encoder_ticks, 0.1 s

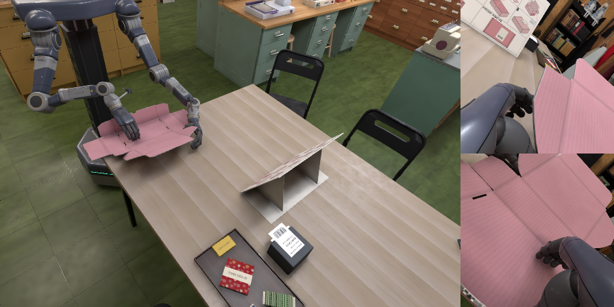R joints 35 46 -82 99 13 -73 48, 533 -70 20, 13 -1 -99, 98 15 13, 87, tips 15 -5 124, 21 97 126, 3 96 124, -12 97 122, -28 97 106. L joints 6 52 -3 25 91 -40 -16, 765 97 59, 27 -93 -25, -96 -28 0, 69, tips 12 -5 124, 21 -89 126, 4 -89 125, -12 -90 122, -28 -91 109. Torso joints 466. Base. Camera 1569 -466 992, -47 52 -71, 66 74 11
2445,2571,1119,3173,2196,1223,2600,87,15,-5,124,21,97,126,3,96,124,-12,97,122,-28,97,106,2121,2638,2012,2331,3081,1590,1865,69,12,-5,124,21,-89,126,4,-89,125,-12,-90,122,-28,-91,109,466,0,0,2048

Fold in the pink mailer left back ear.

2414,2591,1152,3118,2282,1205,2569,86,15,-4,124,21,97,125,4,96,126,-12,97,122,-28,98,106,2129,2658,2018,2308,3092,1543,1852,70,15,-5,124,21,-89,126,4,-90,125,-12,-90,122,-28,-91,109,465,0,0,2048
